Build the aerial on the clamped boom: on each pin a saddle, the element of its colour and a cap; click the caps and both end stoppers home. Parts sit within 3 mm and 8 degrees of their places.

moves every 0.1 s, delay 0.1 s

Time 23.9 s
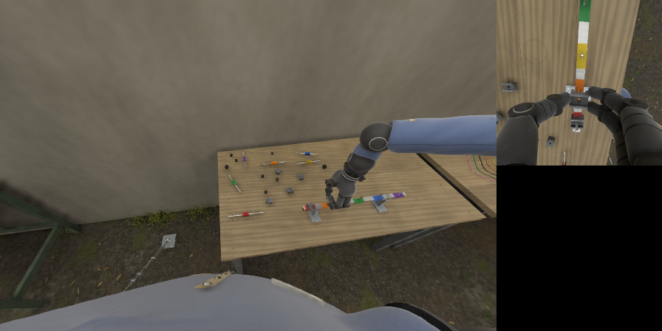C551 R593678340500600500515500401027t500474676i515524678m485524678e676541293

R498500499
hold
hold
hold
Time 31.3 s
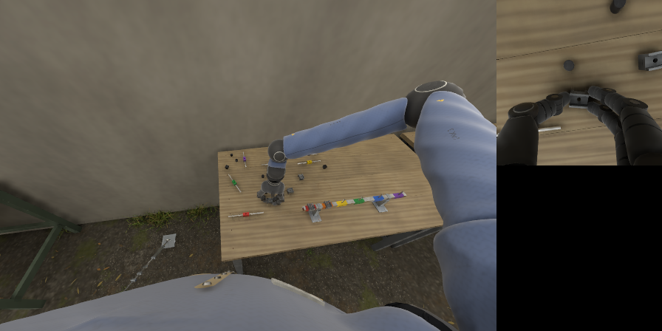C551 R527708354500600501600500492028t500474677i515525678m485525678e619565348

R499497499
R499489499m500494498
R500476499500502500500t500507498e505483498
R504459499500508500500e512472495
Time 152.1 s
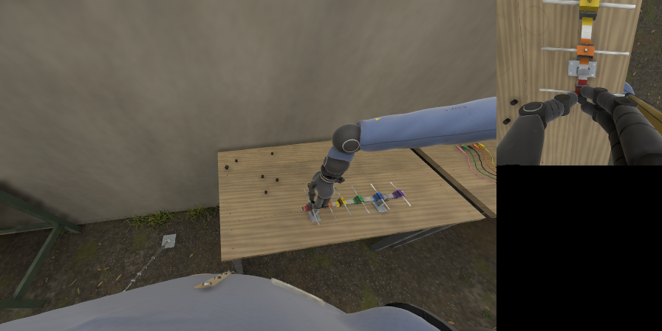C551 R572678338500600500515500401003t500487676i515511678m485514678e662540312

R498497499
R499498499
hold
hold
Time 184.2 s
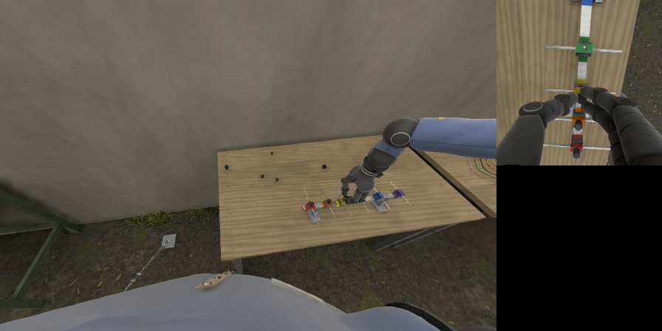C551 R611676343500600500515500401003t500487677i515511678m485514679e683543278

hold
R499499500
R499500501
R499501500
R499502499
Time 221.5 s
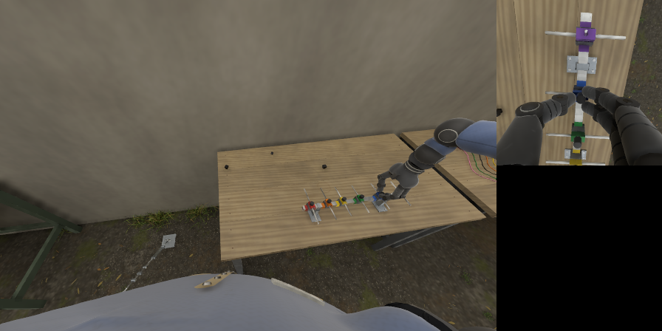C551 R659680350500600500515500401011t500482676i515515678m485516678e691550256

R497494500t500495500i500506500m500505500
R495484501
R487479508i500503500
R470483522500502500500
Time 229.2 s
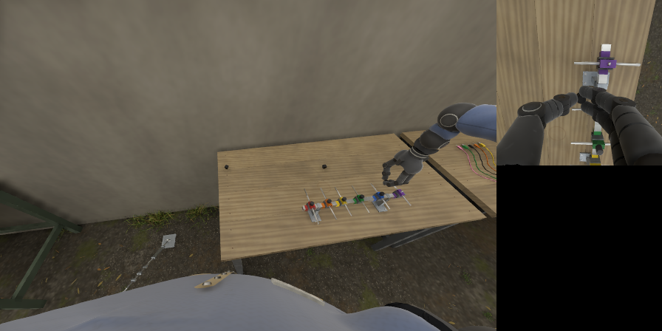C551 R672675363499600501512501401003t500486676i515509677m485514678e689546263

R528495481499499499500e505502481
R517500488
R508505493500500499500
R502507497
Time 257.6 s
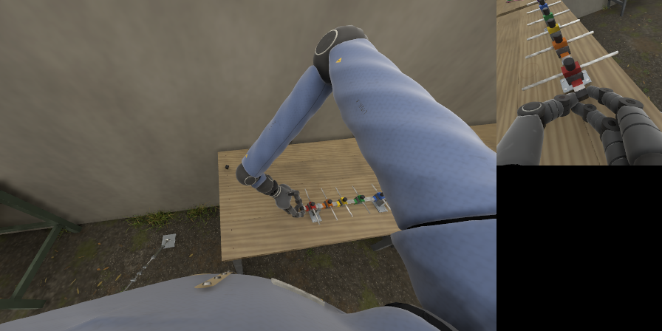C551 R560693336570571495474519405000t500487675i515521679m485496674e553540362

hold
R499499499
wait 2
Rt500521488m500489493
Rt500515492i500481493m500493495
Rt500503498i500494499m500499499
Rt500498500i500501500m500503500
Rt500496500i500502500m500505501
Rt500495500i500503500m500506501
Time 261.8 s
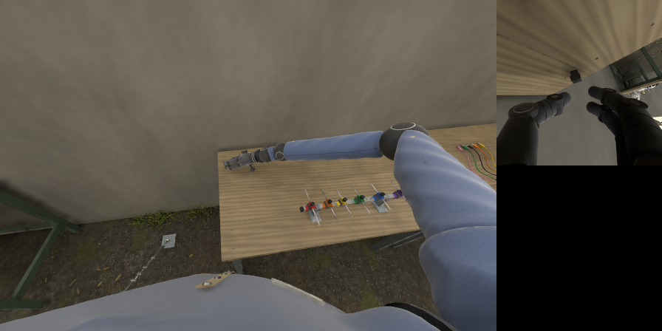C551 R468699413419553526452468418028t500474676i515525678m485524678e618593343

R499502499
R499501499
hold
R499500499
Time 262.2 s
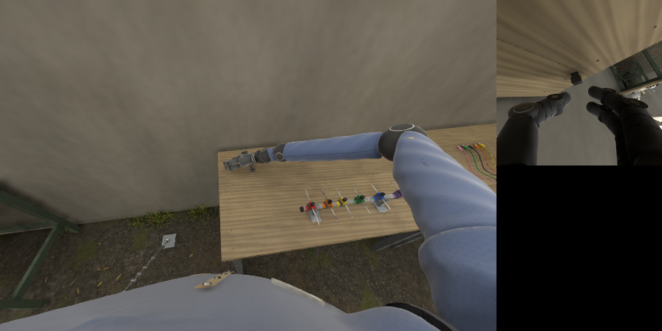C551 R468700412419553526452468418028t500474676i515525678m485524678e618594342

hold
hold
R498502499
R497507499
R494513500
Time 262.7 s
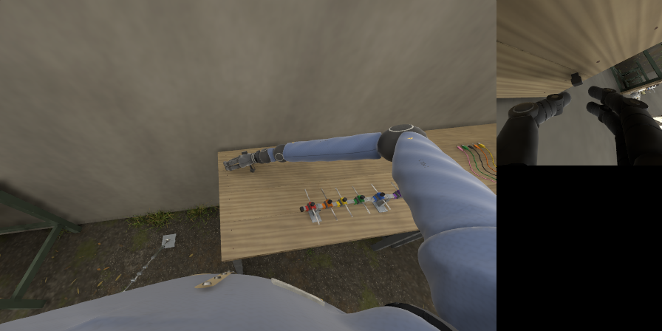C551 R468701412419553526452468418028t500474676i515525678m485524678e618595342

R491516502500499500500t500504500i500496500m500497501
R492514502t500505500i500495500m500496501
R494509501t500505500i500495500m500496500
Rt500505500i500495500m500494500
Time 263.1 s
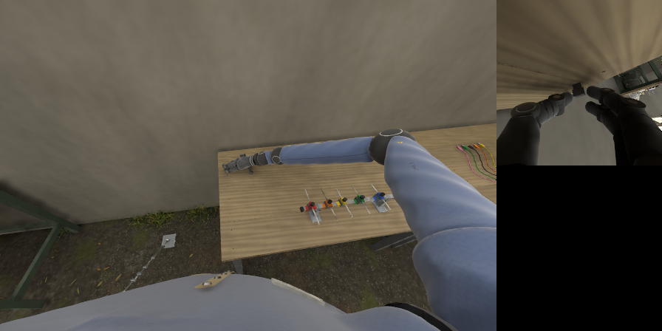C551 R465707413419553525453468418021t500478676i515521678m485522678e614599343

R498500499t500505500i500495500m500494500
Rt500505500i500495500m500495500
Rt500499500i500500499m500494500
Rm500494500
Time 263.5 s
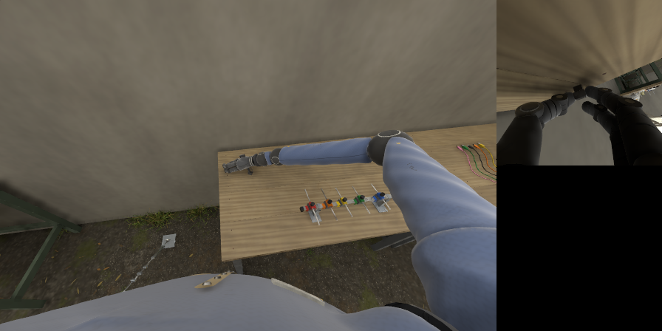C551 R464708413419553526453468418013t500482677i515519679m485515678e613600343

Rm500494500
Rm500494500
Rt500506498i500496499m500497498
Rt500516494i500488496m500491495
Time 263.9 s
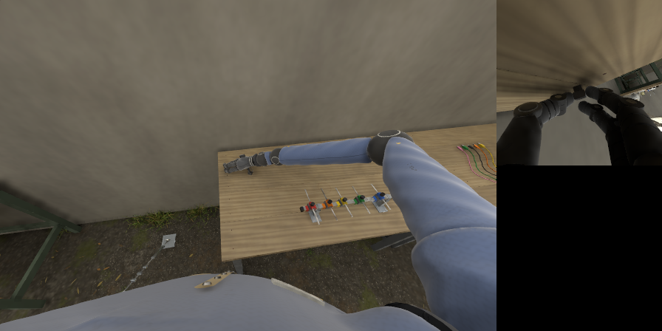C551 R464708413419553526453468418011t500480677i515520678m485508678e613600343

Rt500524489i500481493m500485492
R500497499t500523488i500478491m500485492
R503490498t500521490i500475490m500490495e504492501
R511482497500501500500i500474489
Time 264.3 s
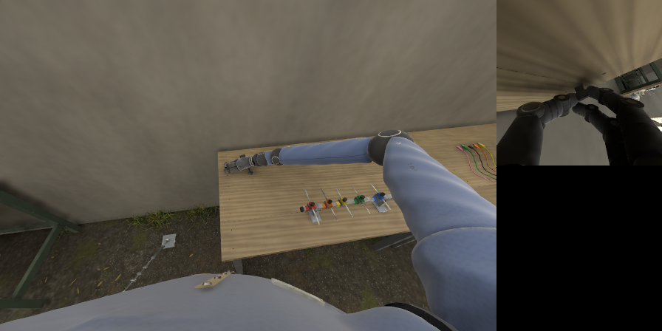C551 R465707413419553526453468418000t500487674i515521678m485498672e613600343

R530480492499503499500
R549483486498505497500e542481483
R560486484497509495500e548477478
R562488483496514493500e546478476
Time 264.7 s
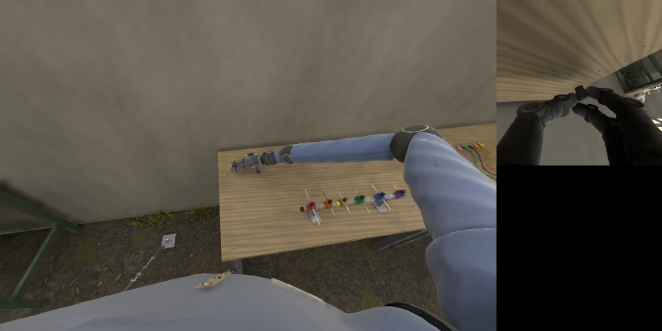C551 R480700410422556530447469421000t500487675i515521678m485498673e625593339

R560490482495518491500e544476475
R559491482494521489500e537478477
R560490483493522488500e532476479
R559490483493522489500e526475482
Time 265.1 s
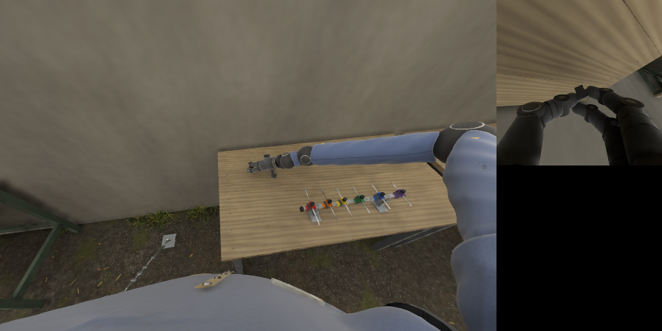C551 R506696403441567544424472441000t500487675i515521678m485498673e643583329

R560489483491523490500e524474483
R561490483489523491500t500519491i500473488e521473485
R561490485489523492500e516473488
R560490485489523492500e512473491
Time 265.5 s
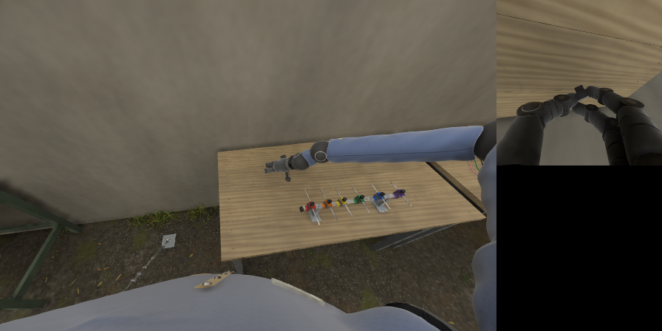C551 R533692397465580550407477472000t500487675i515521678m485498673e654572321

R560490485488523492500e509477492
R560489485487523493500e509476493
R561490485486523495500e510477491
R562489486486523497500e512480486
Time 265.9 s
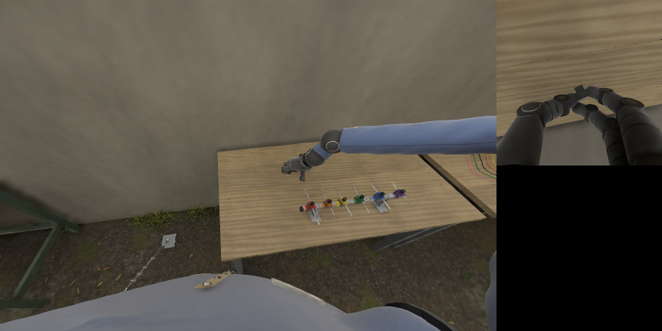C551 R560689390488589543402483507000t500487675i515521678m485498673e660562316

R562490486486524498500e513484486
R563490485486524498500e512484485
R563489486486523499500e513486483
R564490486486523501500e516491478
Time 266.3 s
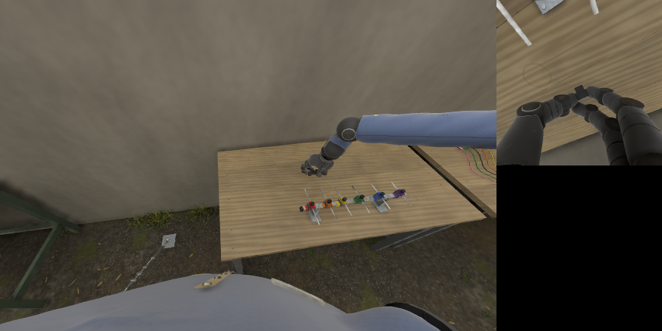C551 R590684383502597525411490545000t500487675i515521678m485498673e668553306

R564489486486523503500e518494474
R563491485486523504500e519496471
R563490485487523505500e517497472
R564490485487523505500e516499473
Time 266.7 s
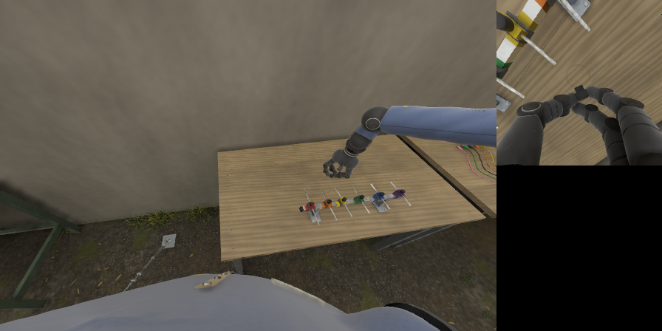C551 R616680377500600506431496572000t500487675i515521678m485498673e676549293

R565488486488523507500t500518492i500472488e515500473
R565491485490523508500e516503470
R564490485491523509500e514504472
R564490484492523510500e511504475
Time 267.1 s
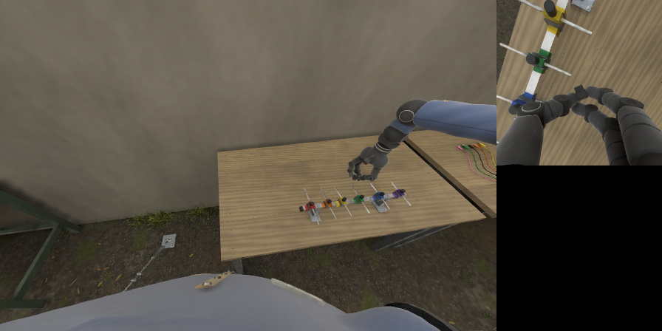C551 R640678372490599494455501589000t500486675i515520678m485497672e681550283

R564490484492523510500
R564491484493522510500
R563491484494522511500
R563490484497522512500
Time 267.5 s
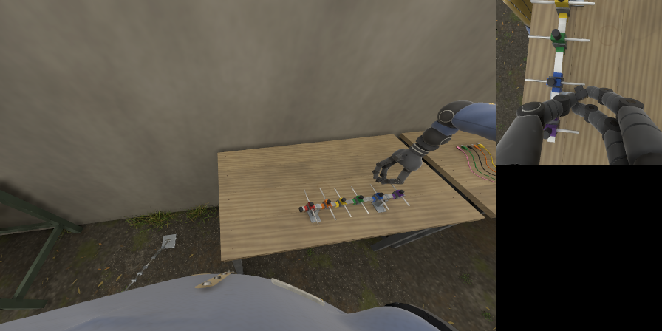C551 R667676366471595489486507599000t500486675i515520678m485497672e686554273

R564491482498522512500i500472487e504507489
R564494482499521512500e499501499
R560504484499518510500e496507513
R553517485499515507500e493517522
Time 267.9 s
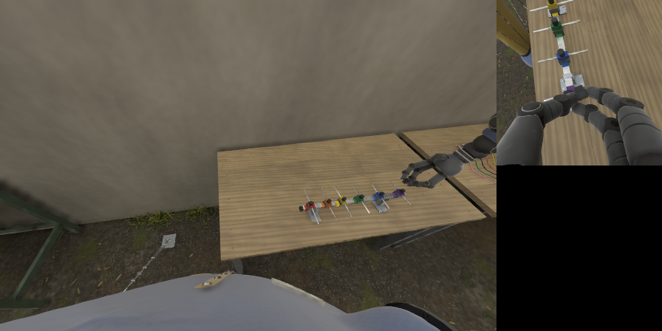C551 R694672359452588499516510598000t500486675i515520678m485497672e688554266

R534533489499510504500e491526525
R515539493500506502500
R500535496
R496523497500501500500
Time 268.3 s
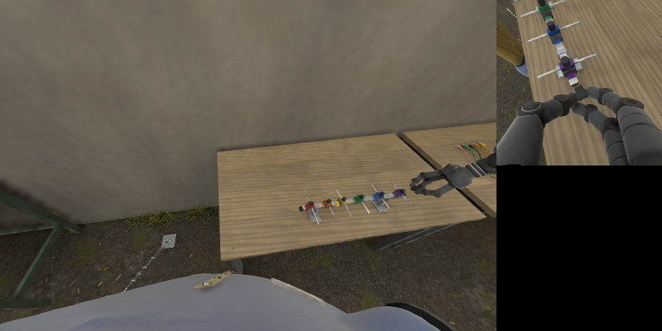C551 R707685355446584504528513595000t500486675i515520678m485497672e686562272

R495513498
R496509498
R497505499
R497503499
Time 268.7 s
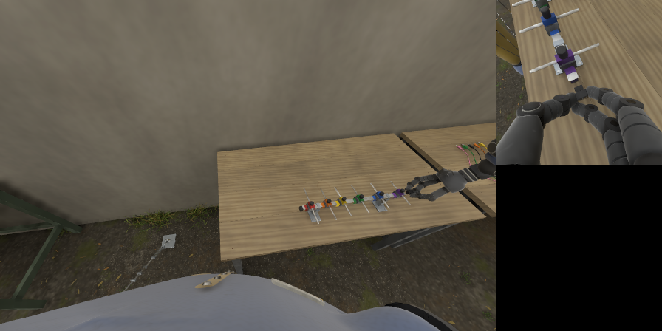C551 R706692355446584504528513595000t500486675i515520678m485497672e685566273

R498501499
Ri500471486
hold
hold
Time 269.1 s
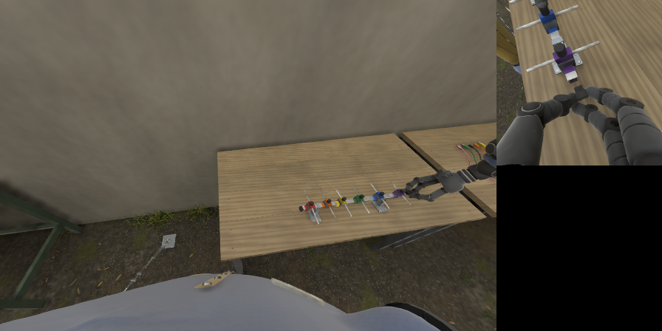C551 R706693355446584504528513595000t500486675i515520678m485497672e685567273

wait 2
R497498498
hold
R497498498
hold
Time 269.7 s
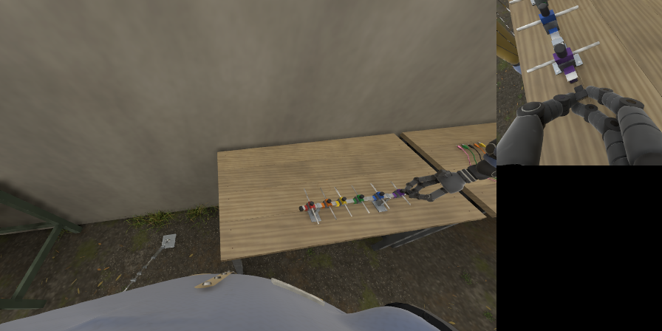C551 R706693355446584504528513595000t500486675i515520678m485497672e685567273

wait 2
R497499498
R495499497501500499500
R494499496502500499500
R495499496
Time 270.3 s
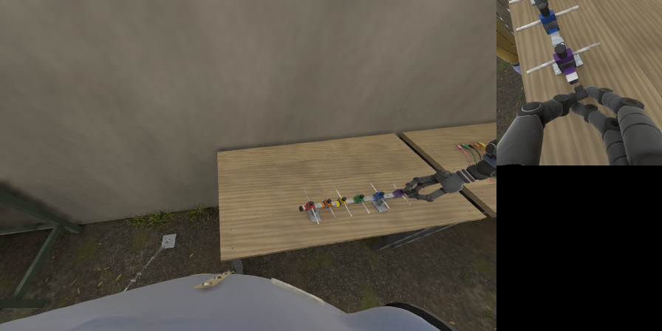C551 R705693355447585505528512595000t500486675i515520678m485497672e686567271

R494499497502501500500
R494500497502501499500
R495499496
R494498499501500500500
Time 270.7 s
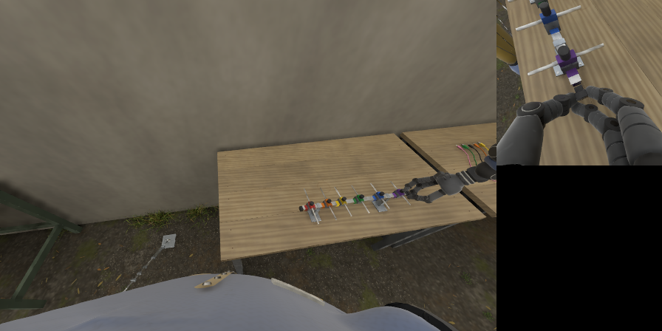C551 R704693354448585507529510595000t500486675i515520678m485497672e688567265

R495498499
R495499498t500518493i500471486
R496498498
R495498498
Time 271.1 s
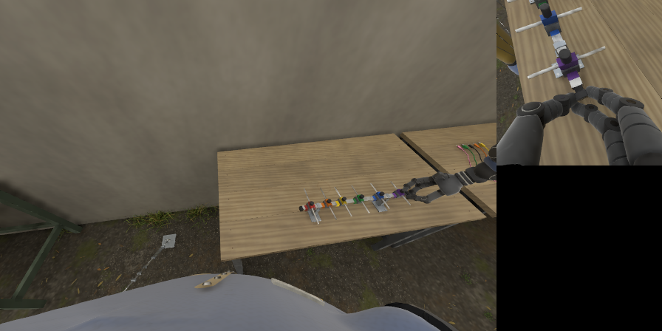C551 R702693354448585508529509595000t500486675i515520678m485497672e688567263

R494499498
R493499498
R492499498
hold
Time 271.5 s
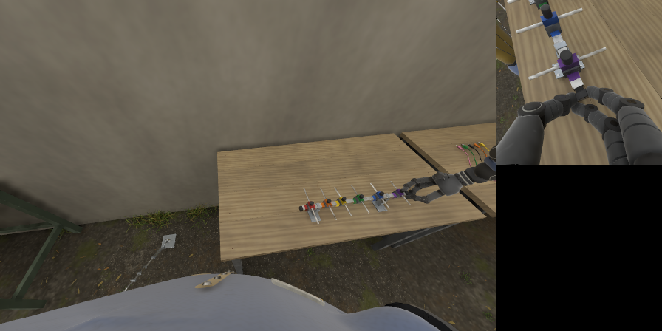C551 R701693354448585508530509595000t500487676i515520678m485497672e689566262

hold
hold
R494499499
R494498499
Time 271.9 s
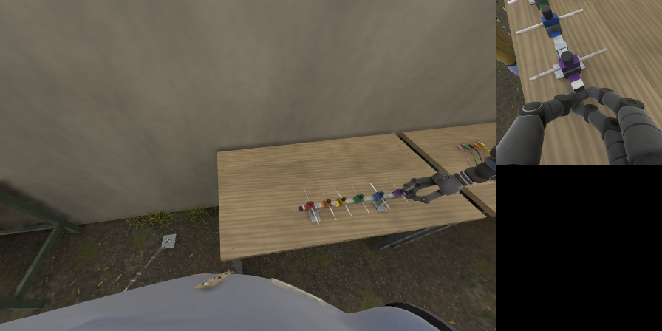C551 R701693354448585508530509595000t500487676i515520678m485497672e689566261

R493498499i500469485
R492498499
R491498499
R491498499
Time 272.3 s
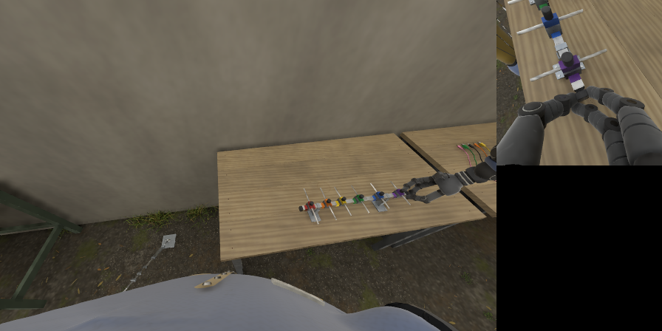C551 R701693354448585508530509595000t500487676i515521678m485497672e689566261

R491498499
hold
Rt500522488i500476491m500493497
hold
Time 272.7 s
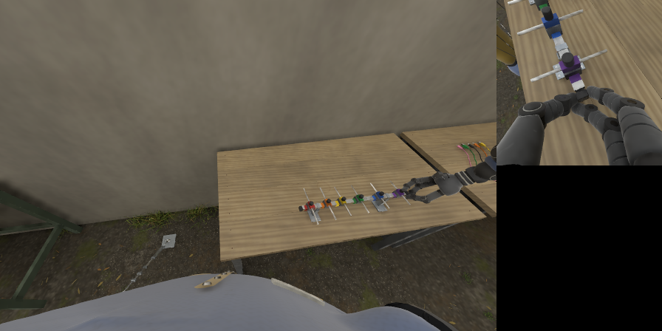C551 R700693353448585508530509595000t500487676i515521678m485497672e689566260

hold
R500498501i500474490
R504499501
R507499502
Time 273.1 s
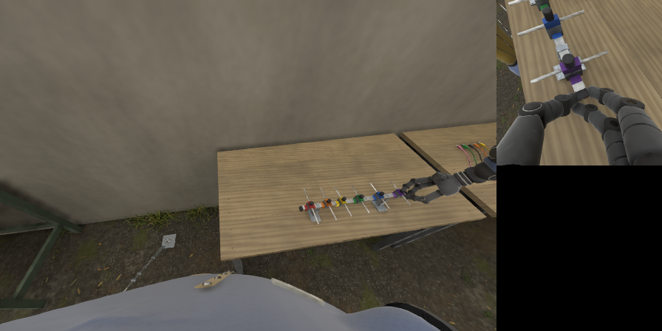C551 R700693354448585508529509595000t500488675i515522679m485497673e689566261

R508499502
R506500501
R504500499
R502499499
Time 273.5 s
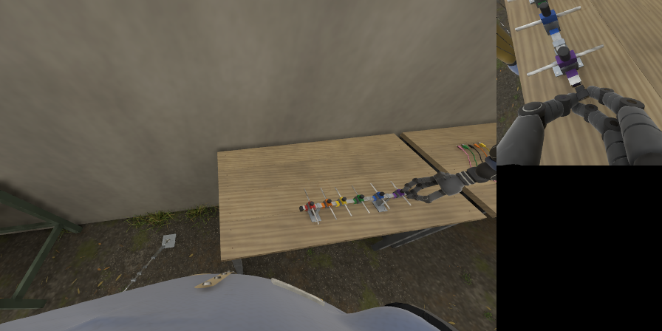C551 R704693354447585508529509595000t500488675i515522679m485497673e688567265

hold
hold
hold
hold
R497499498500501500500
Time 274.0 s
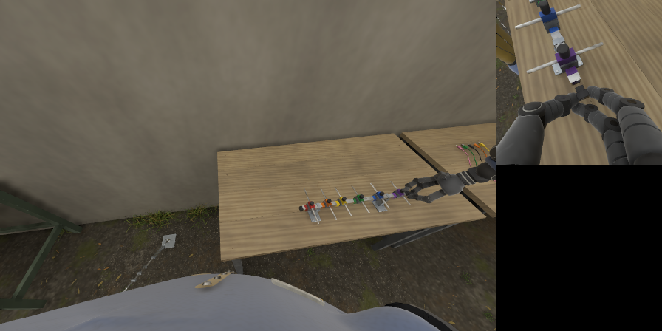C551 R705693354447585508529509595000t500488675i515522679m485497673e688567266

R496500497500501501500
R496500496500501501500t500521489i500473489m500492496
R496499497500501501500
R495499498
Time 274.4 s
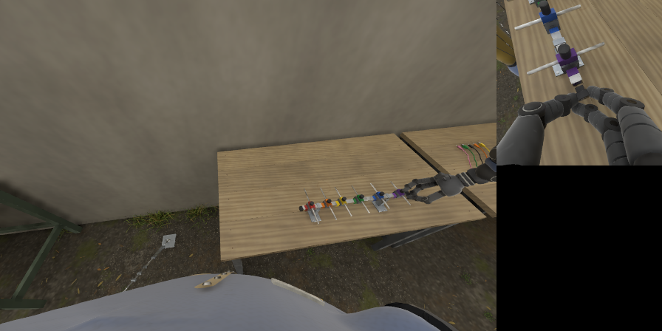C551 R704694354447584509530510595000t500488675i515522679m485497673e688568264

R495498499
R495498498
R495498498
R495498498
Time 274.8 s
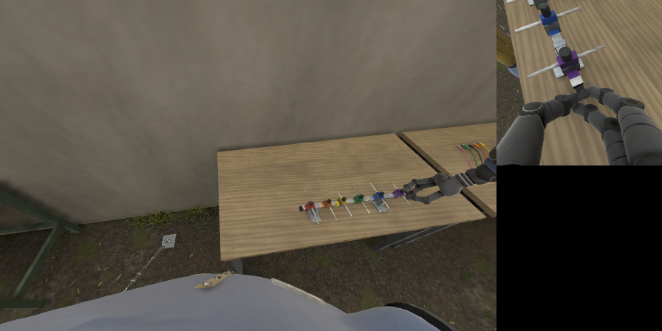C551 R702694353446584509531510595000t500488675i515522679m485497673e688568263

R495498498
R494498498
R493499498
hold
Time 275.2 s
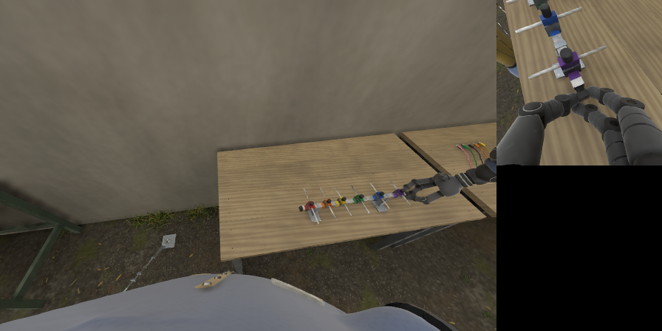C551 R702694353447584509531509595000t500488675i515522679m485497673e688568262

hold
R494497499
R494496499
R493497498
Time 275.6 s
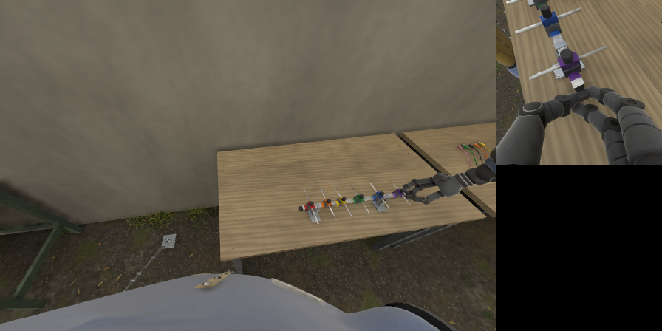C551 R701694353447584509531509595000t500488675i515522679m485497673e689568261

R492497498t500520490i500471488
hold
R492498499
hold
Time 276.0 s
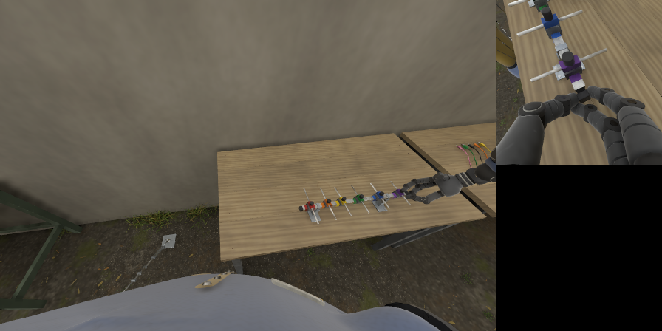C551 R701693353447584509531509595000t500488675i515523679m485496672e689567260

hold
hold
R497500499
R501501500e493504519
R505501500e493503522
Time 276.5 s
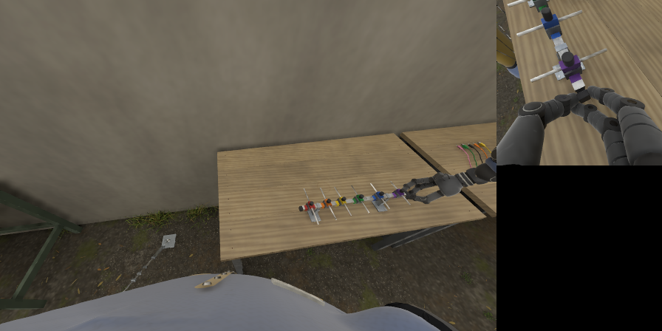C551 R701693353447584509531509595000t500488675i515522679m485496672e689567261

R507500501
R507500500
R504500499
R502499499
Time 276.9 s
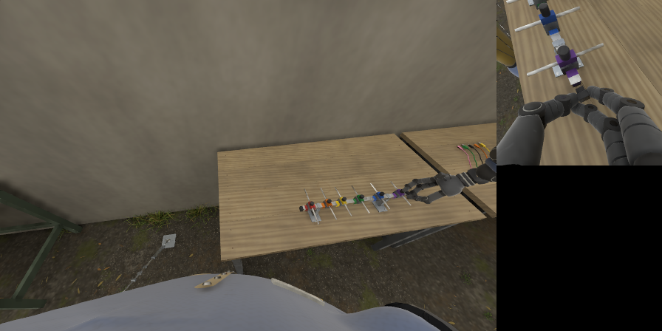C551 R704694354446584509531510595000t500488675i515522679m485496672e688567265

hold
hold
hold
R497498498500500501500
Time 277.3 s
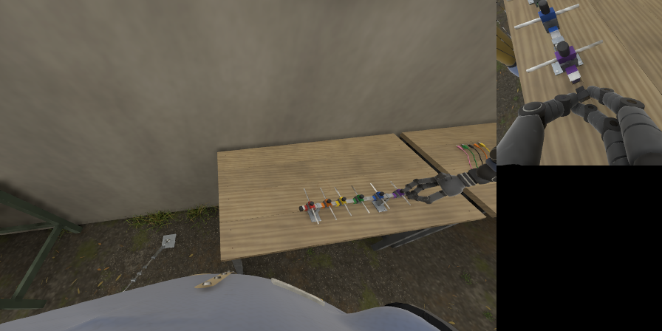C551 R705694354446584509531510595000t500488675i515522679m485496672e688568266

R496498498499501504500
R495497498499501506500
R494497499499501507500t500519490i500471487
R494497498499501506500
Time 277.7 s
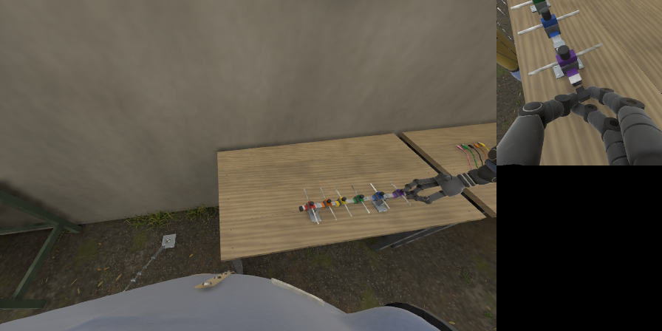C551 R704694354441581508531513594000t500488675i515522679m485496672e687569269

R493497498
R494498497
R495498497
R495498497
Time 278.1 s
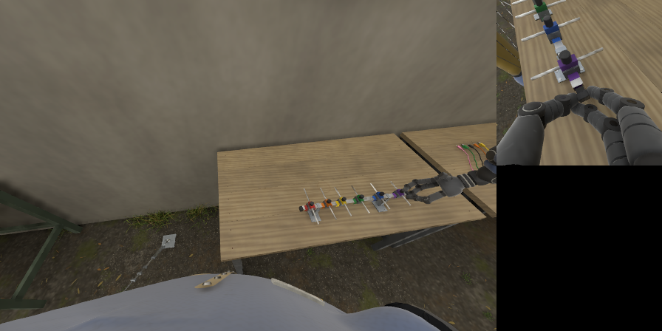C551 R702694353438578508531515594000t500488675i515522679m485496672e686570270

R495499498
R495499498
R494499498
R493499498
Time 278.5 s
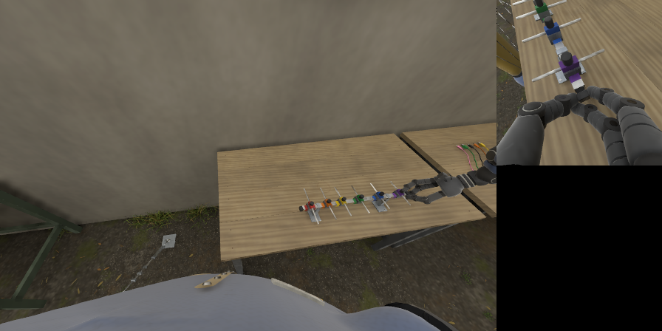C551 R701693353438578508531515594000t500488675i515522679m485496672e686570269

hold
hold
R494498499t500518492i500470487
R494497498
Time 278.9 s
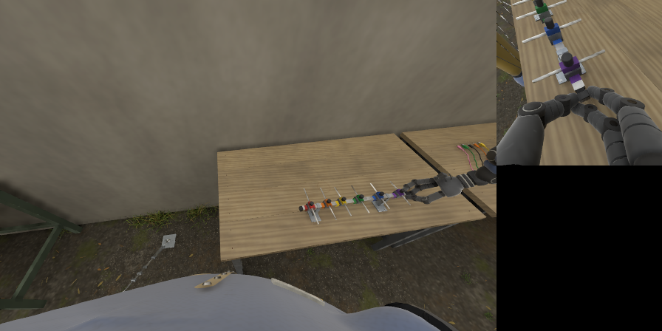C551 R701693353438578508531515594000t500488675i515522679m485496672e686569268

R494497498
R493497498
R492497498
hold
